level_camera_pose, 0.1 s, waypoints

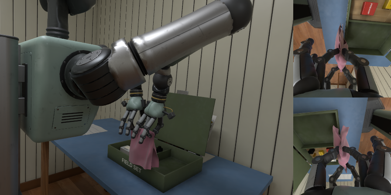R 37 236 764, -11 99 12, -72 1 -69, 1, tips 0 -11 143, 23 78 145, 0 7 144, -23 78 145. L -23 234 825, 11 99 -12, 72 0 70, 0, tips 0 7 145, 23 -78 145, 0 -11 146, -23 -78 145. Base. Camera 1266, 1 11 99, 100 -7 0
R509559441489599512428501431001t500500500i500500500m500500500r500500500 L494559456511599488572500570000t500500500i500500500m500500500r500500500 B500500500

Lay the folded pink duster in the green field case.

R516564442489599512427500432000t500527484m500463474r500501500 L501564457511599489573499568000t500469479m500544468r500500499 B500499500
